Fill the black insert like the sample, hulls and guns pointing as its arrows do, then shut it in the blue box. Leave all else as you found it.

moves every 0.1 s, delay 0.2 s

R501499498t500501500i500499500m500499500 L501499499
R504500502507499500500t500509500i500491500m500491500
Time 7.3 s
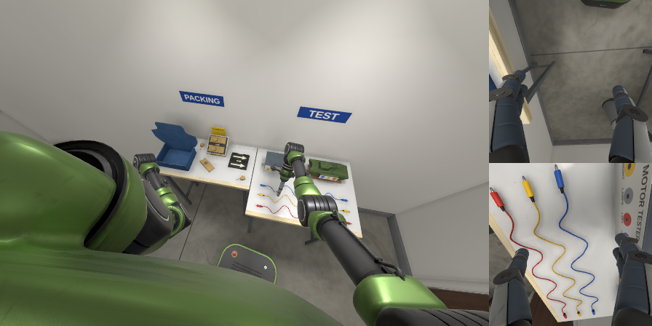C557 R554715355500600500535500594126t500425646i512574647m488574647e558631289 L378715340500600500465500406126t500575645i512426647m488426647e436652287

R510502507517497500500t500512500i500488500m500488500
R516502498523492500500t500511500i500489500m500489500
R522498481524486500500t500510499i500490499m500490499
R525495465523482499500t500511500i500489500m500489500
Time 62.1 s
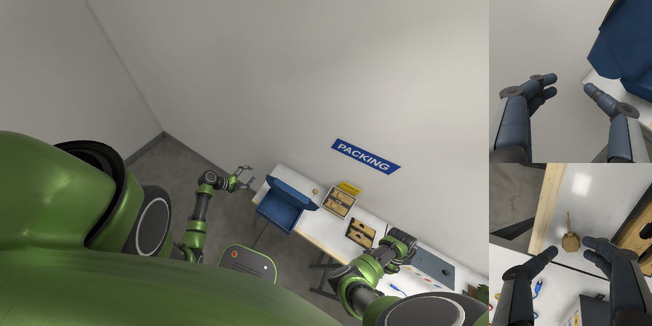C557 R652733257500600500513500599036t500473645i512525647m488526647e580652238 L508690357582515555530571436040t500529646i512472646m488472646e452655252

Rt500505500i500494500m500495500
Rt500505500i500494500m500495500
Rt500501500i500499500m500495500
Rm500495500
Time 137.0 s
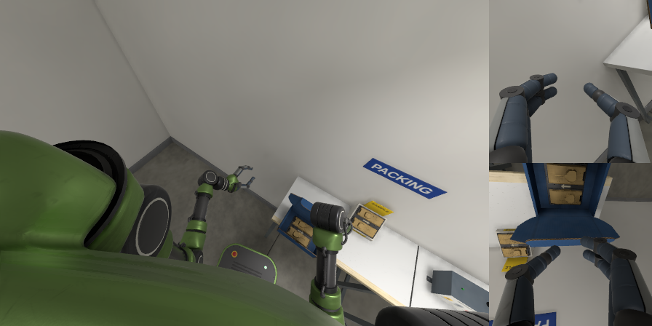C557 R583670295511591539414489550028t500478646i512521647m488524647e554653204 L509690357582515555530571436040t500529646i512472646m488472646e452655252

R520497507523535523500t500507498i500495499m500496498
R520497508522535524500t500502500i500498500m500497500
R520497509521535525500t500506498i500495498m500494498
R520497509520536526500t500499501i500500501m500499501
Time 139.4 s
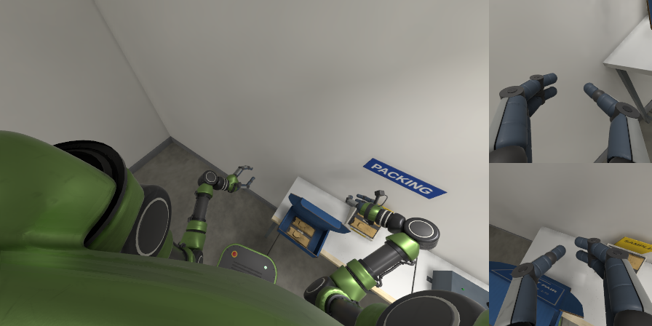C557 R621670315512571570598500482014t500484645i512515647m488515647e561656230 L508690357582515555530571436040t500529646i512472646m488472646e452655252

B497498497
B487493488
B472487476
B460481465
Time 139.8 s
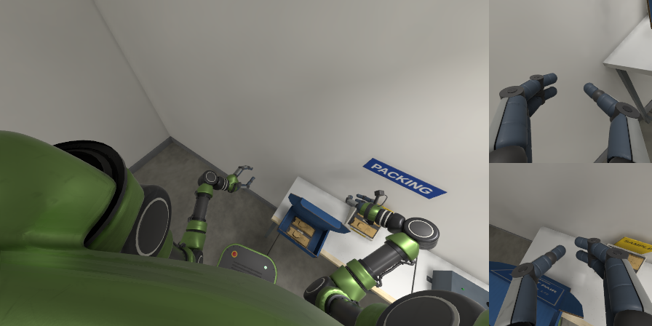C557 R621670315512571569598500482014t500484645i512515647m488515647e561656229 L508691356582515555530571436040t500529646i512472646m488472646e452655251

B452478458
B449476455
B452477457
B460481464
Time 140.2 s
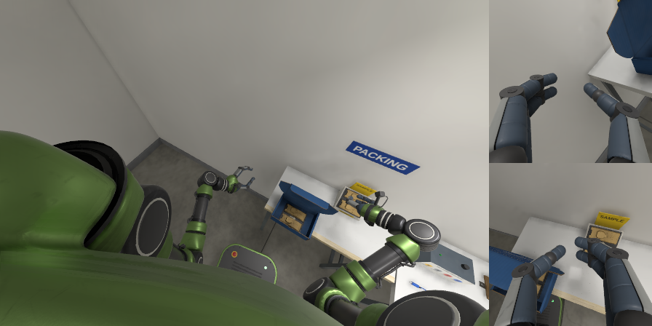C557 R620670313513571569598500482014t500484645i512515647m488515647e560656227 L508690355582515555530571436040t500529646i512472646m488472646e452655249

B471487474
B485494486
hold
R499501505
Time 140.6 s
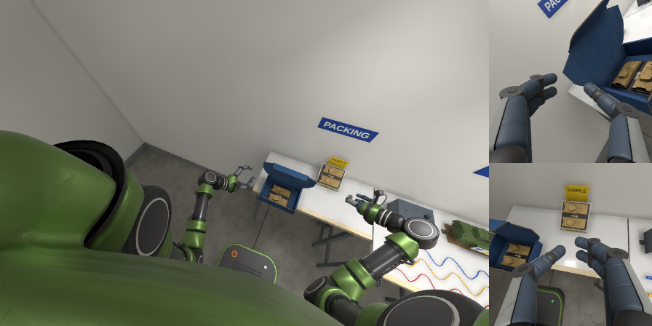C556 R620670317512570570598500483014t500484645i512515647m488515647e560656233 L508690358582515555530571437040t500529646i512472646m488472646e451655256

hold
hold
hold
hold
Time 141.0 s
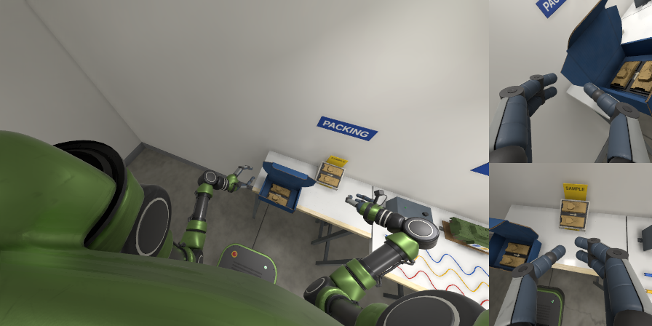C557 R621670315513571569598500482014t500484645i512515647m488515647e562656228 L509691356582515555530571436040t500529646i512472646m488472646e452655251

hold
hold
hold
hold
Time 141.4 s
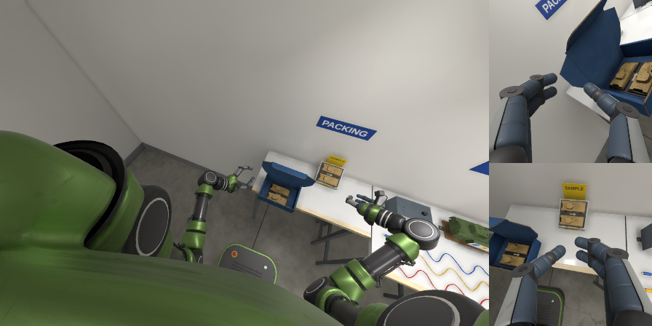C557 R620670315512571570598500482014t500484645i512515647m488515647e561656230 L508690357582515555530571436040t500529646i512472646m488472646e452655253

hold
hold
R492509505505496500500 L503504507493501496500t500495500i500504500m500505500
R485521513511491501500 L508510518484502492500t500488500i500511500m500512500
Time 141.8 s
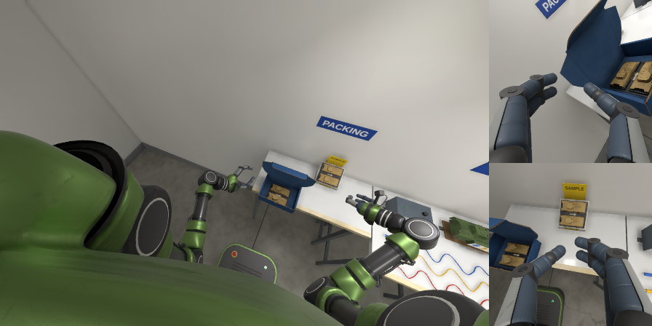C557 R621670315512571569598500482014t500484645i512515647m488515647e561656229 L508691357582515555530571436040t500529646i512472646m488472646e452655252

R476536524517486502500 L513517532474503487500t500488500i500511500
R470544531522483502500 L517522540467504484500t500498500i500501500m500501500
R466550535524481502500 L520523543463504482500t500493497i500505498m500506498
R465551535525480502500 L523520541464504482500t500497500i500503500m500503500
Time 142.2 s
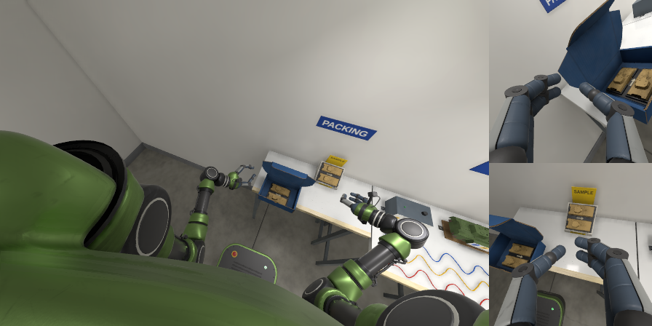C557 R616676320505563577600502491014t500484645i512515647m488515647e560656230 L511694362584517551534557425023t500520646i512479646m488480647e453656263

R466550535525479502500 L523512531469503485500t500493498i500504499m500505499
R468545535525480502500 L521505519477502489500t500488495i500509497m500509497
R475531533521484501500 L514501508486502494500t500501501i500501501m500501501
R484516529516488501500 Lt500498500i500502500m500502500
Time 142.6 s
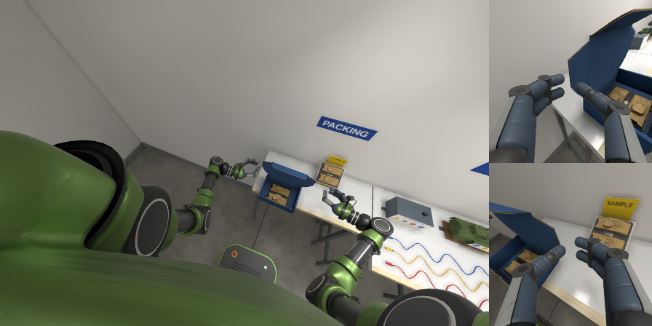C557 R604693332483538591599504516014t500484645i512515647m488515647e564656232 L519701376590517540538514408014t500515645i512483646m488484646e455652291

R491505519 Lt500494498i500505499m500506498
Lt500504502i500499501m500498501
Lt500506502
R499499499500499500500 L499499499
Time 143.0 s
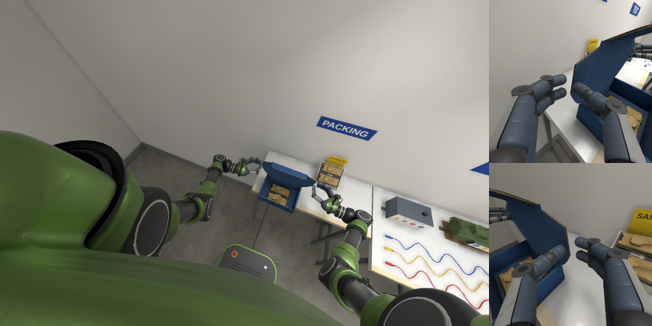C557 R597701343468517593595500533014t500484645i512515647m488515647e575652244 L522701378592517536536500407006t500510643i512487645m488488645e456650299

R500500499
hold
hold
R494499502500501499500t500498500i500502500m500502500 L508500498t500502500i500498500m500498500
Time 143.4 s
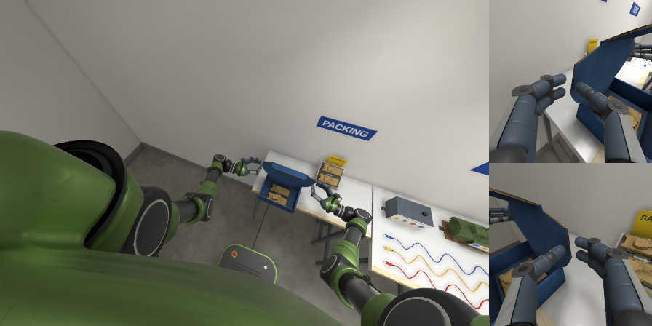C557 R597701344467517593594500534014t500484645i512515647m488515647e576652245 L522701378592517536536500407013t500516645i512485646m488486647e457650299

R488499505500502499500 L516501496
R482500507 L521501493m500498500
R481500507500502500500 L520500491
R483499506500505500500 L516499490500496500500
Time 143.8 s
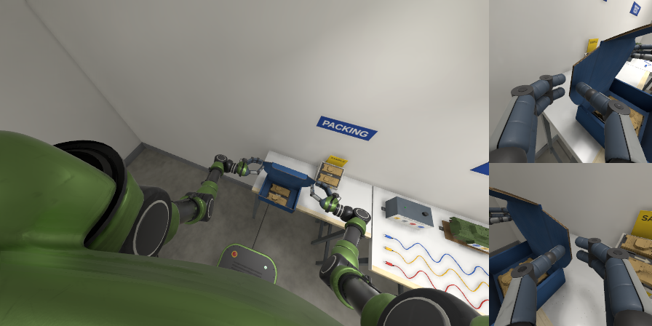C557 R595701345468517593594499533017t500483645i512516647m488516647e574652244 L525701378592517536536500407016t500517645i512484646m488484647e457650299

R485499503500510500500 L512499490500490500500
R488499499500519500500 L507499490500481500500
R489499496501526500500 L504499489500474500500
R489499495501530500500 L502499488500470500500
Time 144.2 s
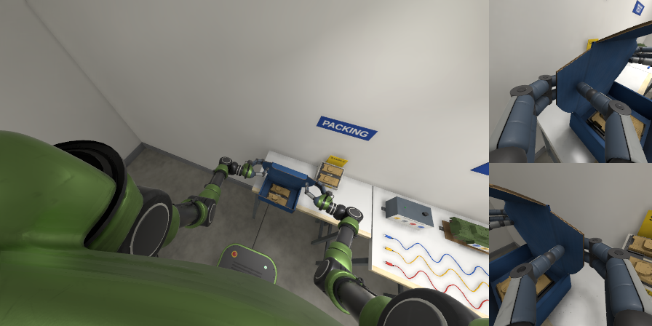C557 R589701347473518595596499527018t500482645i512517647m488518647e569654241 L531702375590518540541500409017t500518645i512483646m488483647e458651293

R489499495501531500500m500499500 L503499488500469499500
R489500496501532500500 L504500489500468499500
R489500498501532500500m500497499 L506501491500468499500t500502501m500503499
R489501500501531501500t500497501m500496499 L507501491500469500500m500504499
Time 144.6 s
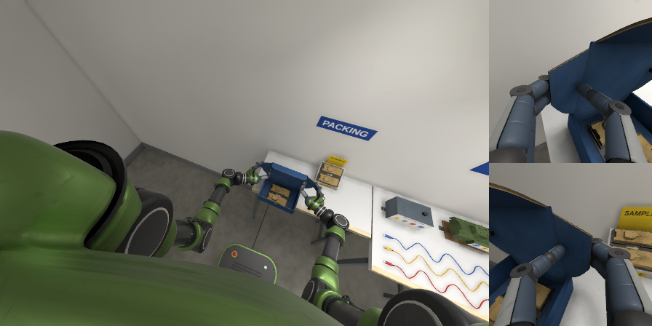C557 R587701347505517598600499495018t500483645i512517647m488519647e556656227 L533702373572518567568500427018t500517645i512483647m488481647e456656274

R489500500501529501500i500498499m500495498 L507500491501471500500i500502500m500505499
R489501500500525500500m500494499 L506501491501475500500t500503501m500506499
R490501498500521500500t500500501i500497499m500494498 L505501491500479500500t500501500
R490503498499515500500t500501500m500494499 L505503491499485501500i500503499m500506498
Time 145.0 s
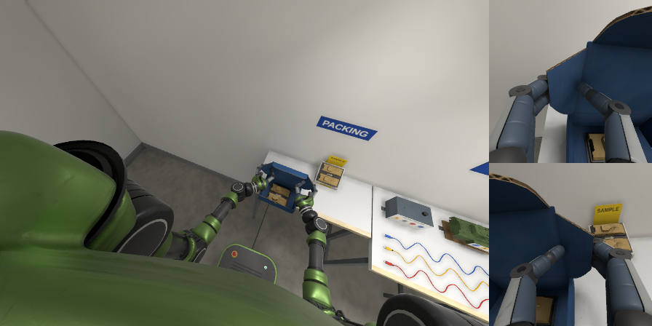C557 R585701347541516590591500459021t500482646i512519647m488520647e553655216 L534702371543517589590500457020t500518645i512481647m488480647e452656264

R489503497 L505503490t500499499
R489502497499501500500i500498499 L505502490500499500500t500499500m500506498
R491501497500496500500m500494498 L504501491500504500500
R493500498500495500500 L503500493500505500500
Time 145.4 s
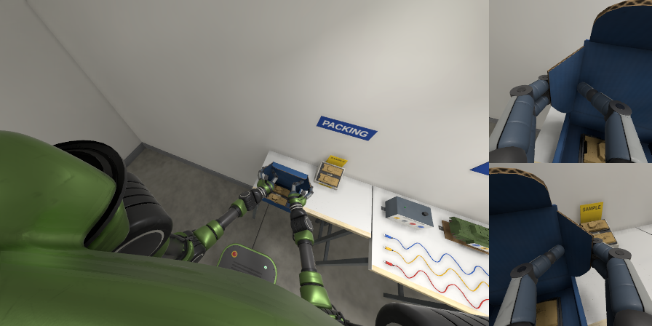C557 R582702346558517580581500441019t500482646i512517646m488518647e555655214 L535702369524518595597500476019t500519645i512483646m488482647e451656263

Ri500498500m500493498 Li500501500
Rm500493498
Rm500493498 Lm500507498
Rm500493498
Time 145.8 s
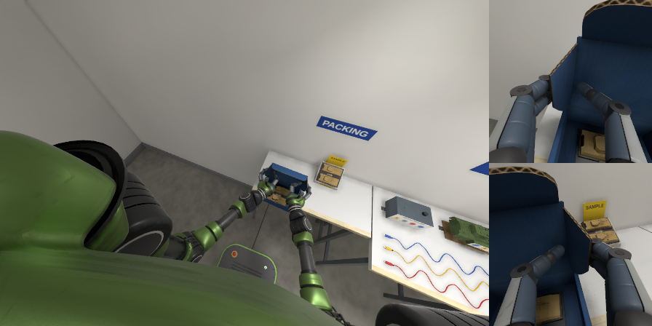C557 R580703346555518582583500444019t500482646i512517646m488518647e555655213 L536703366528518594596500472018t500518646i512483646m488482647e450656262

Rt500501500i500499500m500494498 Lt500499500i500501500m500506498
R497498500501497500500t500506500i500500501m500498499 L501499498501503499500t500495500i500500501m500502499
R495498499501493500500i500501500m500499500 L502499496501507499500i500499500m500501500
R493499499501490500500t500506500m500499500 L503499494501510500500t500495500m500501500
